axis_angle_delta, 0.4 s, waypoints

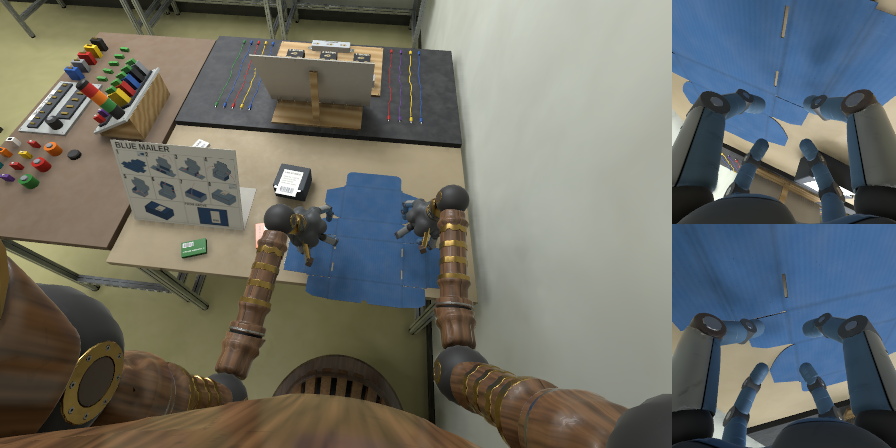R 665 -168 67, 21 17 -96, 76 59 27, 76, tips 0 -49 179, 47 0 179, 0 47 179, -47 0 179. L 596 142 86, 41 -26 -87, -77 41 -49, 75, tips 0 48 179, 47 0 179, 0 -47 179, -47 0 179. Base. Camera 100 10 1019, 49 8 -87, 16 -99 0

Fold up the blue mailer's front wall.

right position: -4.3 9.5 -1.3; rotation: -0.59 0.60 0.54 17.8; gripper: 7.5; thumb: 0.0 0.1 0.0; index: 0.0 0.0 0.0; middle: 0.0 0.0 0.0; ring: 0.0 0.0 0.0
left position: -10.7 -3.8 1.4; rotation: -0.48 -0.86 -0.17 11.5; thumb: 0.0 0.0 0.0; index: 0.1 0.0 0.0; middle: 0.0 0.0 0.0; ring: 0.0 0.0 0.0
